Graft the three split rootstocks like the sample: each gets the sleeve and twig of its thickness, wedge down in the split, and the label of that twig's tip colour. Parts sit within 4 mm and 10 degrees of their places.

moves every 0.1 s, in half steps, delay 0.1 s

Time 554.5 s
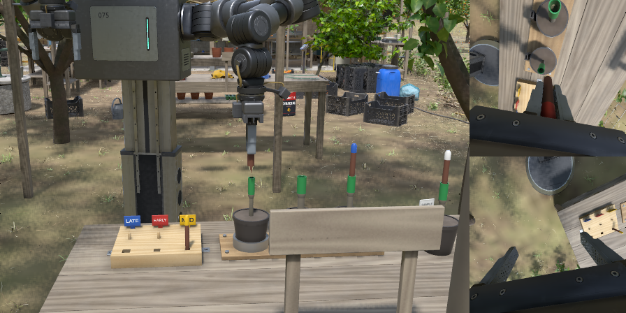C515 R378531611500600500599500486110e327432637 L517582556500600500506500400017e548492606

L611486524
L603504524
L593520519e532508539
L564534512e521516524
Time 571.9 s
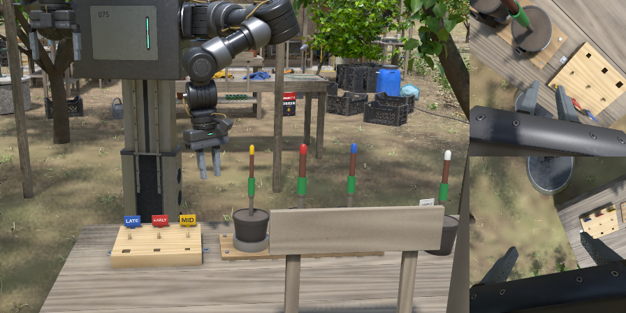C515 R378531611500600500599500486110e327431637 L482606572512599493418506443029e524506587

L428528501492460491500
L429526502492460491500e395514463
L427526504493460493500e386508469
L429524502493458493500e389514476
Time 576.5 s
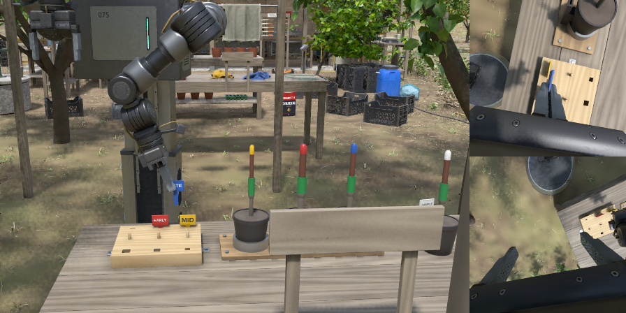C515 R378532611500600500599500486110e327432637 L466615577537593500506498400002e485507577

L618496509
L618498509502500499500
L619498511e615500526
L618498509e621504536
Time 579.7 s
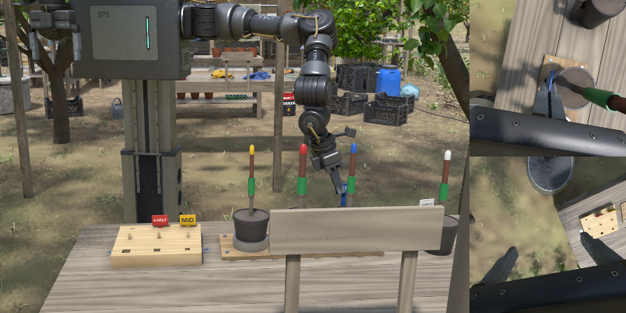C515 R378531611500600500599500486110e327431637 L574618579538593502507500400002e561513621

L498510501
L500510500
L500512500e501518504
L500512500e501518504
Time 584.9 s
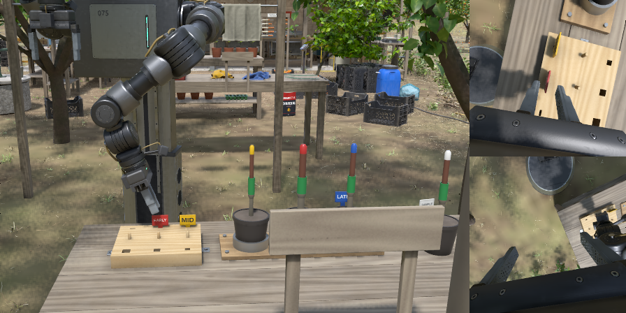C515 R378531611500600500599500486110e327431637 L449629576537593501507499400029e466524581

hold
Re498508511 L500522500
L503544501
L504552502
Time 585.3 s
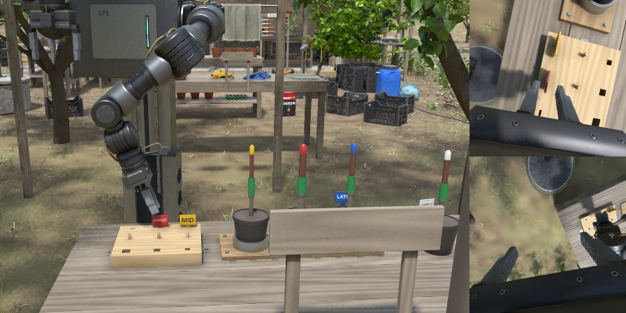C515 R378532611500600500599500486110e327431637 L449630575537593501507498400029e466525581

L502540499
L501526502
hold
hold
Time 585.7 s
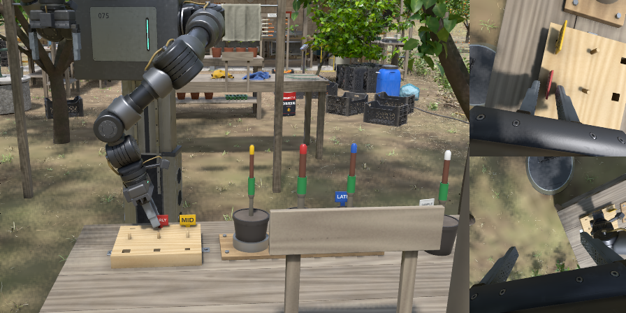C515 R378531611500600500599500486110e327432638 L449639576537593501507499400029e465532582

L500500500500500500471
hold
hold
hold
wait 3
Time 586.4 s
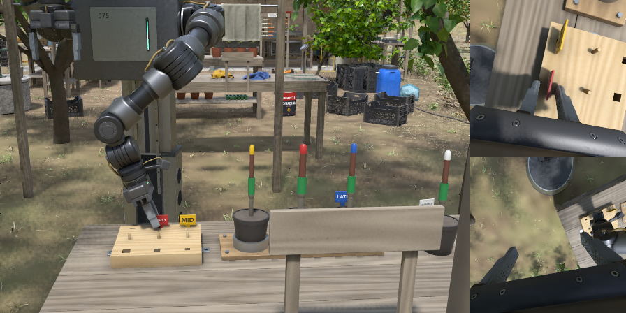C515 R378531611500600500599500486110e327432638 L449639576537593501507499400029e465532582

hold
hold
hold
hold
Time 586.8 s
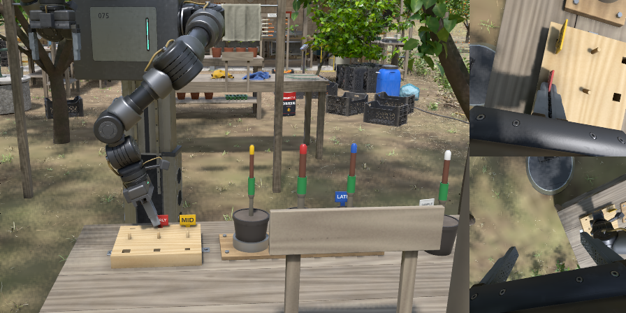C515 R378531611500600500599500486110e327432638 L449639576537593501507498400002e465532582

hold
L500476500
L500448500
L506420501
L517406503e525416480
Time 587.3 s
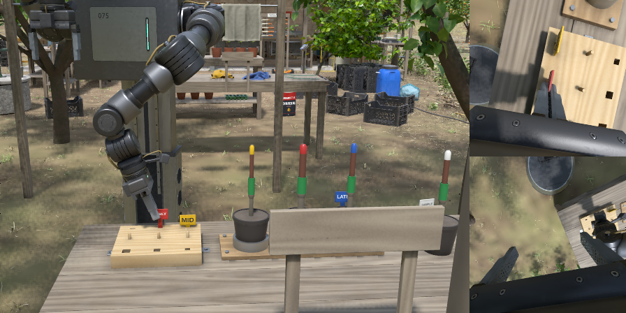C515 R378532611500600500599500486110e327432638 L449633576537593501507498400002e466529581

L547412504e538408481
L576430509e566420486
L602454510502500499500e594452492
L613474513e603472498
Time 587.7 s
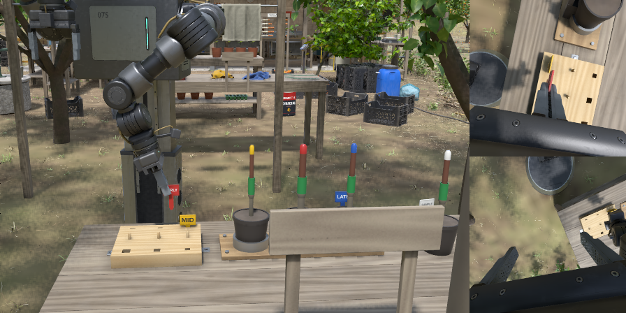C515 R378532611500600500599500486110e327431637 L462616577537593501506498400002e480510577

L614486511e603480505
L613490513e602480510
L613494513e607492519
L612494511e610496526
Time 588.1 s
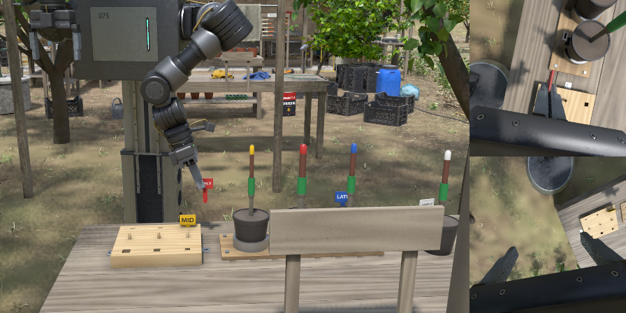C515 R378532611500600500599500486110e327432638 L485614579537593501506499400002e502507579

L614494507
L617496505
L615496501
L614496500
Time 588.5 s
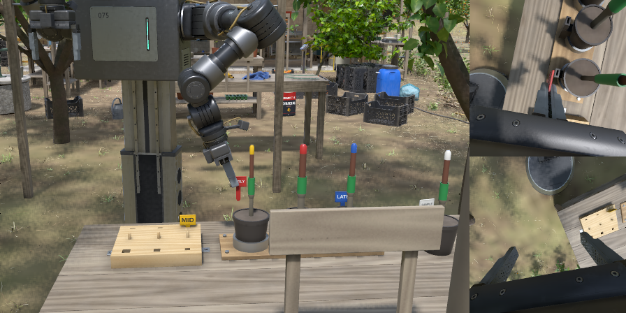C515 R378531611500600500599500486110e327432638 L508613580537593501506499400002e524505587

L612496494502500499500
L611496489e596510563
L609500486
L603508488500498500500
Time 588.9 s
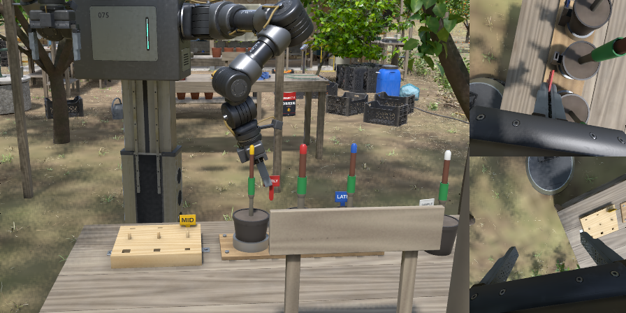C515 R378531611500600500599500486110e327431637 L531612579537593502506500400002e542506599

L574520491e545524542
L543524495
L518516498
hold
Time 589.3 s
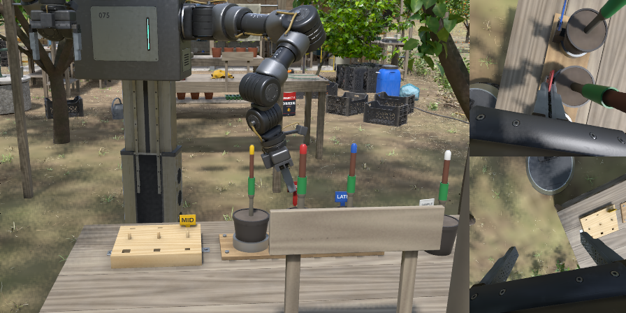C515 R378531611500600500599500486110e327431638 L542616577537593503507500400002e548510605

L497500499
hold
hold
hold
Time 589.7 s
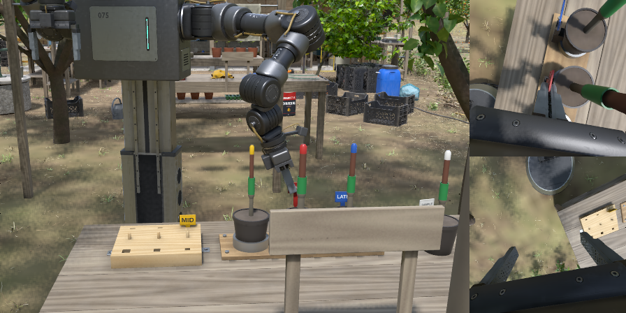C515 R378531611500600500599500486110e327431638 L541616577537593502507500400002e548510605

L500500500
L500502500
L500504500
L501508502
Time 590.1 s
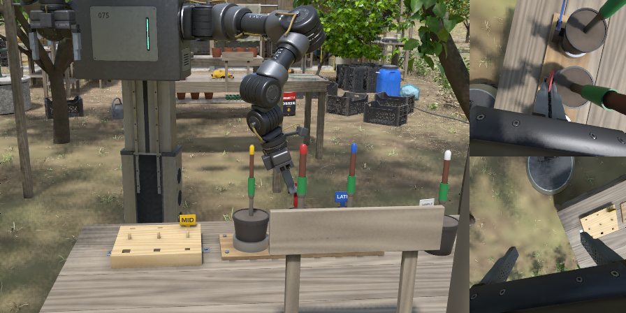C515 R378531611500600500599500486110e327431638 L541617577537593503507500400002e548511604

L501512502
L500512500
L499512498e502516503
L499512498e503518505
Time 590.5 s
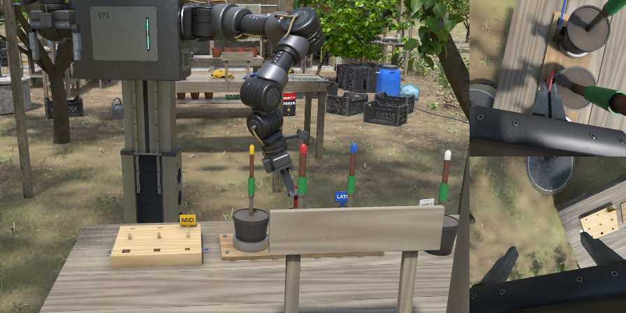C515 R378531611500600500599500486110e327431638 L541619577537593502507500400002e548512604

L501512502e505520507
L500510500e501510502
L501512502
L500512500
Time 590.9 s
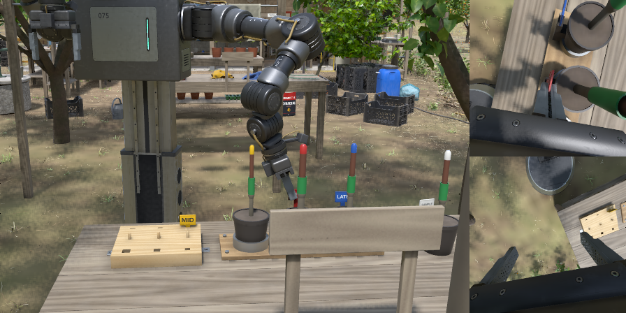C515 R378531611500600500599500486110e327432638 L542622577537593503507500400002e548515605

L500512500
L499512498
L498510501
hold
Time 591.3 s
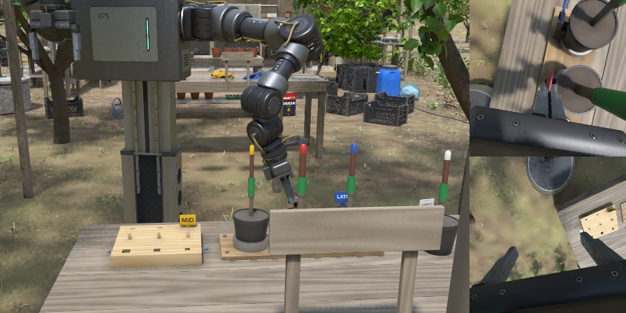C515 R378531611500600500599500486110e327432638 L542624577537593503507500400002e547517604

L500500500
L500500500
hold
hold
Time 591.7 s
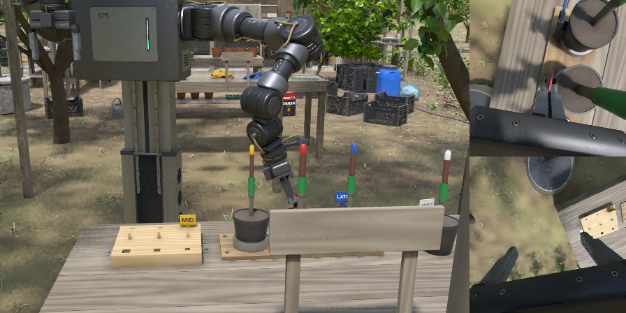C515 R378531611500600500599500486110e327432638 L542624577537593502507500400002e547517604

hold
hold
L500500500500500500527
hold
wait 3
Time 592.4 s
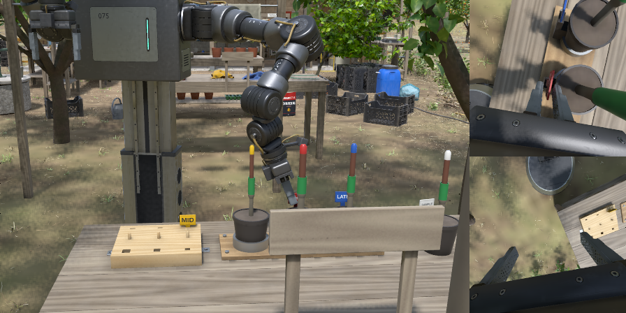C515 R378531611500600500599500486110e327432638 L542624577537593503507500400025e547517604

hold
hold
hold
hold
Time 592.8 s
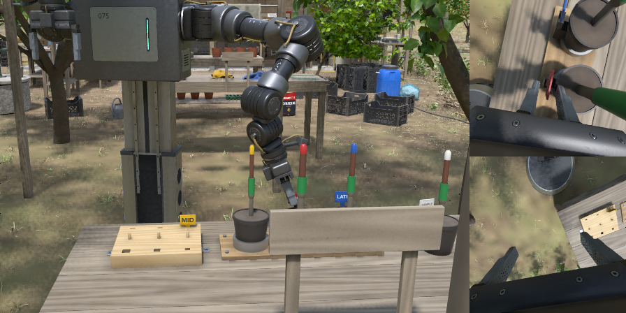C515 R378531611500600500599500486110e327432638 L542624577537593502507500400029e547517604

hold
hold
hold
L490478507
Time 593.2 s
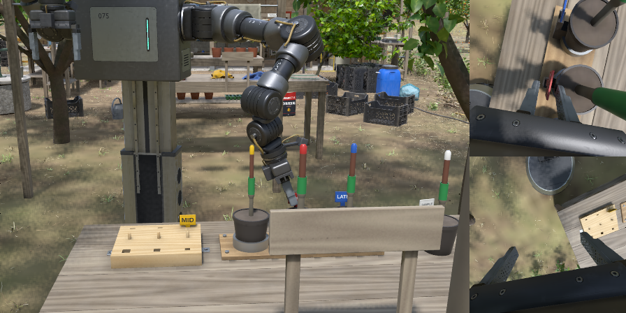C515 R378531611500600500599500486110e327432638 L542624577537593502507500400029e547517604

L476460514
L443460512
L412474507
L392492501
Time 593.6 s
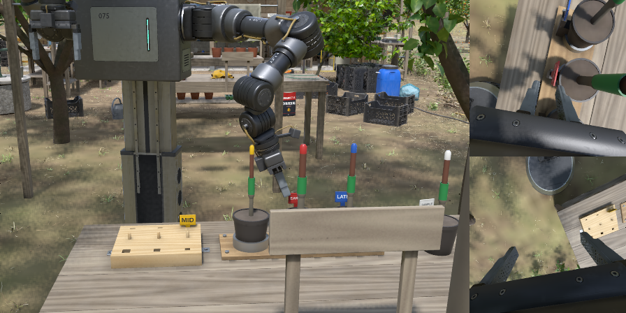C515 R378531611500600500599500486110e327432638 L532617579537593502507499400029e545514602

L387506497503500501500e413502433
L386514496e399498431
L386514493503502501500
L386516496e390508445
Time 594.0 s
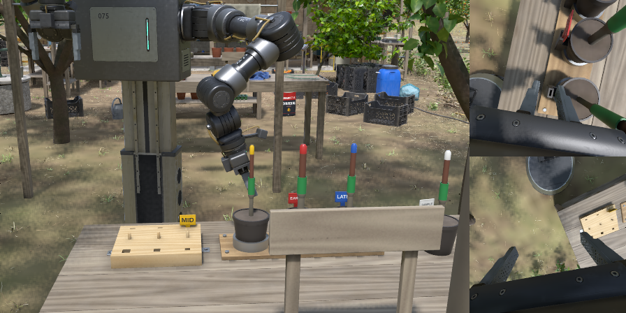C515 R378531611500600500599500486110e327432638 L509619578537593503506501400029e526515589

L386518496502500499500e387508451
L389518494502500499500e385512460
L386520493
L389522494503500501500
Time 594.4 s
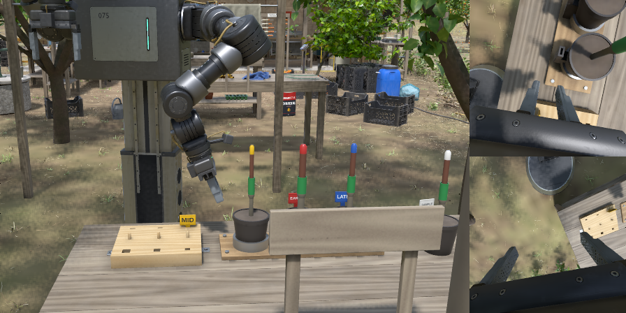C515 R378532611500600500599500486110e327432638 L486623577538592504506502400029e503518580

L395524495
L417528499
L440528497
L470520499
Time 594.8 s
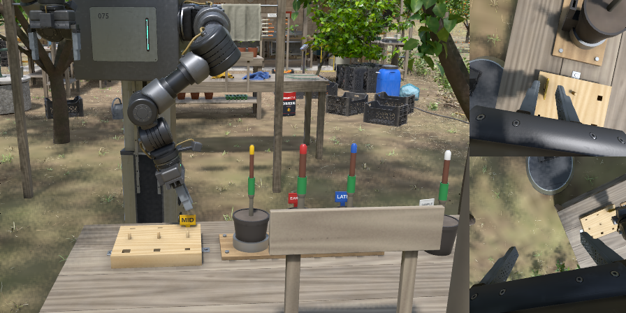C515 R378531611500600500599500486110e327432638 L469628576538592505507503400029e487524579

hold
hold
hold
hold
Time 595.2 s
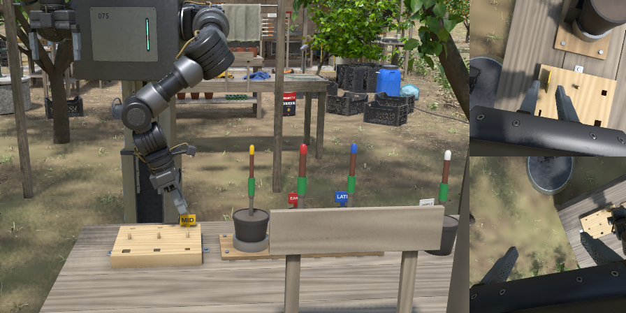C515 R378531611500600500599500486110e327432638 L467629576537593505506503400029e485525579

L503522501
L503542501
L503552501
L502544499
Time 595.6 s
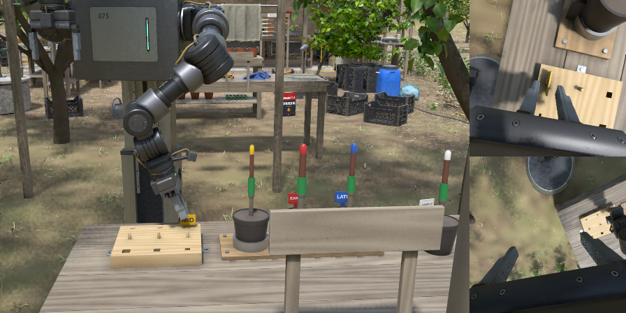C515 R378531611500600500599500486110e327432638 L468636576538593505506503400029e484530580

L500526500500500500500
hold
hold
L500498500500500500471
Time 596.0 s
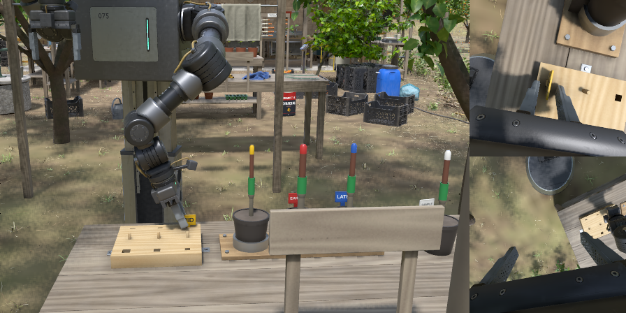C515 R378531611500600500599500486110e327432638 L468639576538592505507503400029e483533581

hold
L500500500
hold
hold
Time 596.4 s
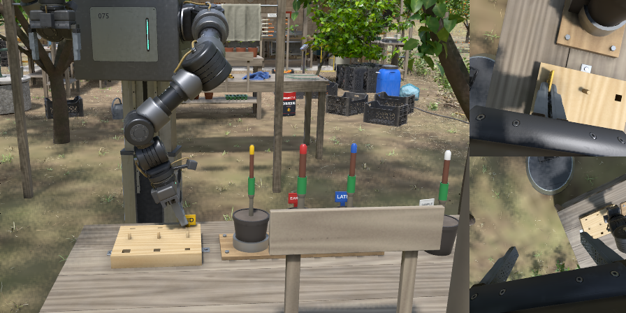C515 R378531611500600500599500486110e327432638 L468639576538592505507503400002e483533581

hold
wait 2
L500474500
L503448501e515456490
L516420499e530436487
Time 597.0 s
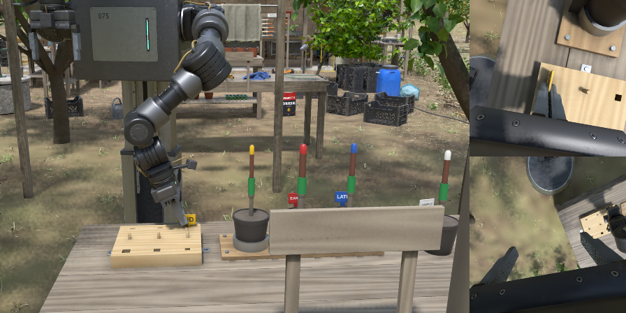C515 R378532611500600500599500486110e327432638 L468636576538593505506503400002e485529580

L536412500500500500500e543418488
L567422498e560414493
L595442498497500499500
L613460498
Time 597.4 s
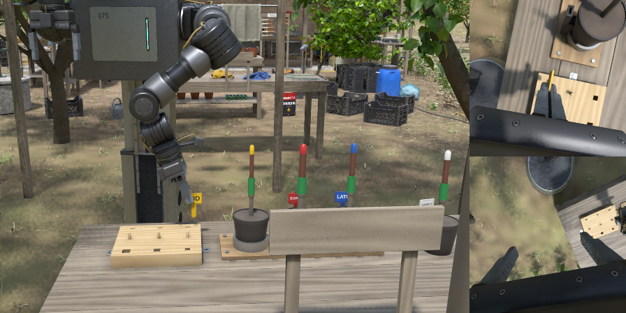C515 R378532611500600500599500486110e327432638 L477620576537593504506502400002e497514579

L616470496
L616478496499498498500
L607484497497500499500
L579498499
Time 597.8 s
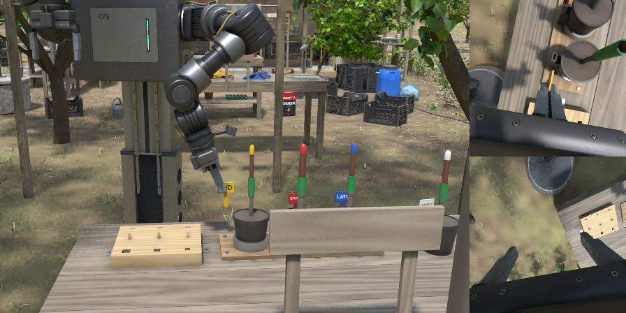C515 R378531611500600500599500486110e327432638 L500615575537593503507501400002e518508584

L550512499
L523512499
hold
hold
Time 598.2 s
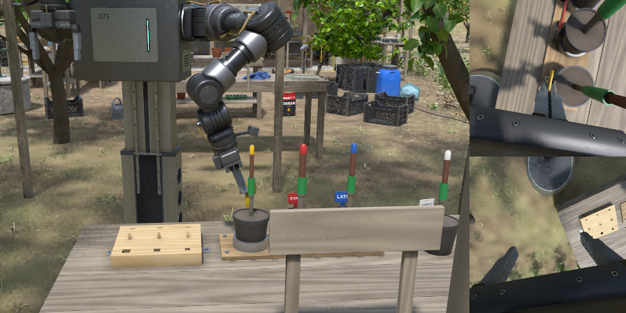C515 R378531611500600500599500486110e327432638 L509616575537593503506500400002e523509587

L498500501
hold
hold
hold
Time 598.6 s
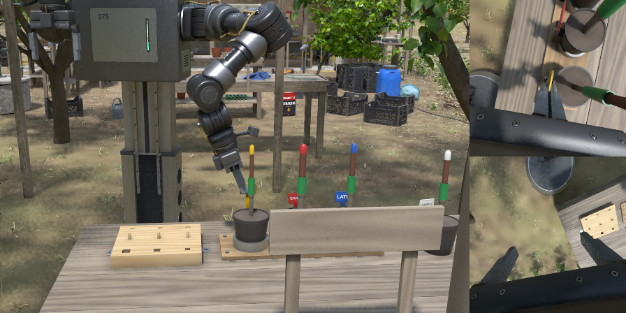C515 R378531611500600500599500486110e327432638 L509616575537593502506500400002e523509587

L500502500
L503502501
L503504501
L503508501
